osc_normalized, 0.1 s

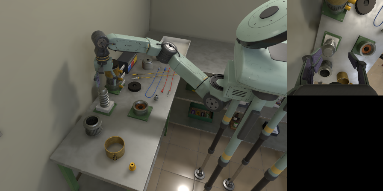R 806 96 188, -2 0 -100, -94 -34 1, 77. Base. Camera 367 806 822, 23 -71 -66, -95 -32 3

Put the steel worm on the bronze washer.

[0.033, 0.006, -0.006, 0.000, 0.000, 0.000, -0.29, 0.000, 0.000, 0.000]
